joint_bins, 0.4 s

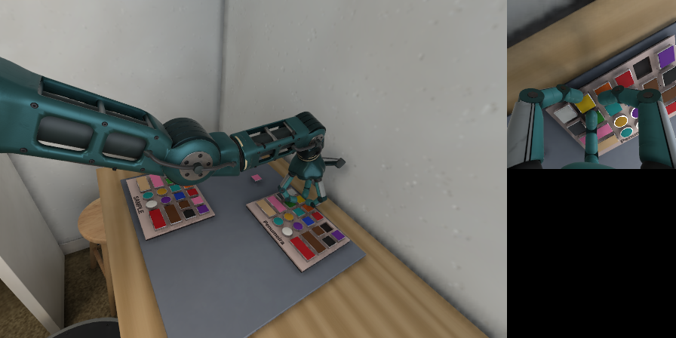R joints -1 55 42 14 -64 140, 706 4 25, 2 -19 -98, -82 -57 9, 28, tips 0 -23 138, 17 10 135, -21 12 137. Torso joints 594. Base. Camera 283 -324 476, 47 66 -58, 86 -50 12

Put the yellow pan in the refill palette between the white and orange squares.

128 128 135 127 121 130 59 128 127 128 130 130 128 128 128 128 128 128 128 128
